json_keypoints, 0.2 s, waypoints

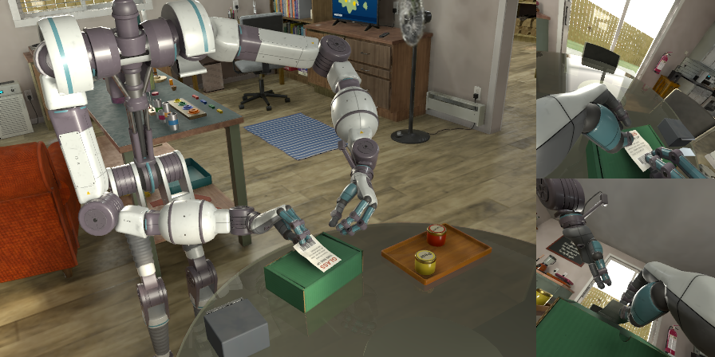R 573 253 116, 90 22 -38, 37 8 92, 0, tips 22 50 152, 30 65 155, 6 67 155. L 623 339 164, 5 -82 -57, -100 -6 -1, 13, tips 21 -41 153, 30 -75 154, 6 -75 155. Camera 1587 -345 881, -81 40 -43, 48 88 -8
{"right": {"points": [465.3, 226.5, 161.1, 569.4, 251.9, 106.3, 576.9, 253.6, 124.8], "thumb": [21.6, 49.8, 152.5], "index": [30.4, 64.9, 154.6], "middle": [6.3, 66.7, 154.6]}, "left": {"points": [616.7, 437.3, 232.6, 606.6, 338.0, 163.9, 639.6, 340.0, 164.1], "thumb": [21.3, -41.2, 153.1], "index": [29.7, -74.6, 154.4], "middle": [5.8, -74.9, 154.5]}}

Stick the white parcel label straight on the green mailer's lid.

{"right": {"points": [460.4, 224.1, 147.9, 564.7, 249.9, 93.6, 572.1, 251.5, 112.1], "thumb": [22.5, 60.6, 149.0], "index": [29.1, 56.7, 151.3], "middle": [6.6, 61.4, 152.2]}, "left": {"points": [616.8, 437.0, 232.2, 606.9, 337.7, 163.6, 639.5, 339.7, 163.8], "thumb": [21.8, -41.3, 153.8], "index": [29.7, -74.8, 155.0], "middle": [5.8, -75.1, 154.6]}}
